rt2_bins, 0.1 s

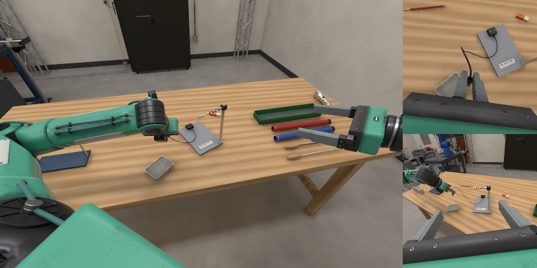R 549 -29 358, 20 94 -27, 98 -20 0, 110. L 500 392 174, 50 30 -81, 51 -86 0, 11. Camera 128 41 619, 65 35 -67, 47 -88 0

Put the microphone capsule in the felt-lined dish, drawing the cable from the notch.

0 128 128 128 128 128 128 0 125 132 114 122 138 132 239
